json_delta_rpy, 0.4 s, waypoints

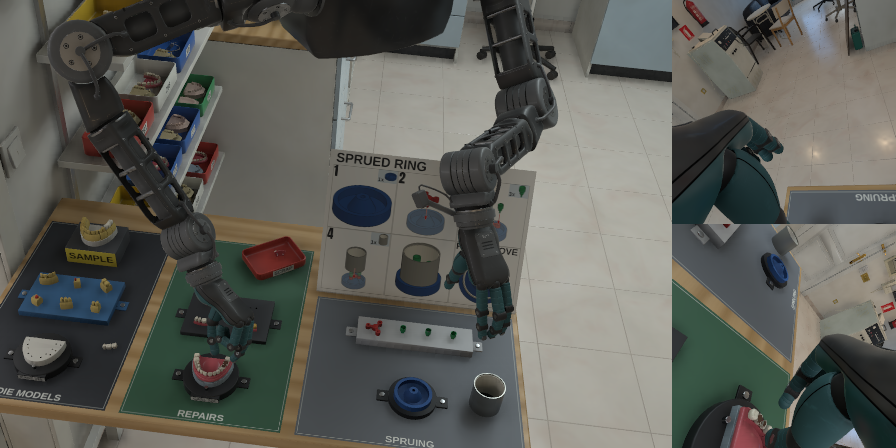R 323 -456 976, 25 -32 -91, 79 61 0, 12, tips 15 28 124, 15 66 125, 7 43 74, -10 40 66. L 561 -128 1164, -1 -5 -100, -99 11 0, 96, tips 15 12 123, 21 -106 124, 4 -106 125, -13 -107 122. Camera 1199 -797 2053, -65 41 -63, 49 87 6

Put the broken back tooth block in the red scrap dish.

{"right": {"position": {"x": 0.5, "y": -0.1, "z": -7.4}, "rotation": {"roll": 0.1, "pitch": 0.0, "yaw": -0.1}, "grip": 0.07, "thumb": {"thumb_x": 0.0, "thumb_y": 2.4, "thumb_z": 0.0}, "index": {"index_x": 0.0, "index_y": -1.3, "index_z": 0.0}, "middle": {"middle_x": -1.0, "middle_y": 0.0, "middle_z": 0.0}, "ring": {"ring_x": 0.0, "ring_y": 0.0, "ring_z": 1.0}}, "left": {"position": {"x": 0.0, "y": -0.2, "z": 0.0}, "rotation": {"roll": 0.0, "pitch": 0.0, "yaw": 0.1}}}
